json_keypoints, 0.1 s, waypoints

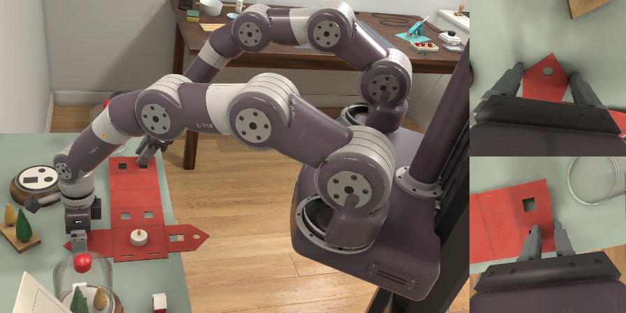R 606 -133 37, 41 14 -90, 58 -80 14, 26. L 565 190 12, 0 0 -100, 59 -81 0, 86. Base. Camera 77 770 800, 23 -79 -57, -92 -37 15
{"right": {"points": [557.2, -149.4, 145.0, 592.9, -114.4, 33.4, 619.7, -151.8, 40.0]}, "left": {"points": [565.1, 190.1, 132.0, 596.1, 147.3, 12.0, 534.2, 233.0, 12.0]}, "base": [0.0, 0.0, 0.000]}

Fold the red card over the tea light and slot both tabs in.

{"right": {"points": [514.6, -94.6, 202.2, 580.6, -102.0, 101.8, 590.8, -116.2, 111.6]}, "left": {"points": [564.4, 189.9, 128.0, 593.0, 151.5, 8.0, 536.5, 228.8, 8.0]}, "base": [-0.1, 0.6, -0.001]}
